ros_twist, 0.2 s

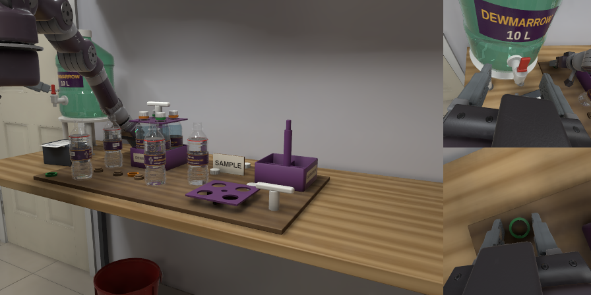R 675 -3 30, 57 -11 -81, -18 -98 1, 47. L 477 301 269, 87 -27 -42, -29 -96 1, 80. Base. Camera -367 -934 315, 86 48 -20, 49 -87 0

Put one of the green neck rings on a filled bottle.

right_twist: {linear: {x: 0.002, y: -0.002, z: 0.001}, angular: {x: 0.02, y: -0.02, z: 0.00}}
right_gripper: {position: 0.033}
left_twist: {linear: {x: 0.000, y: 0.000, z: 0.000}, angular: {x: 0.00, y: 0.00, z: 0.00}}
left_gripper: {position: 0.080}
cmd_vel: {linear: {x: 0.000, y: 0.000}, angular: {z: 0.00}}
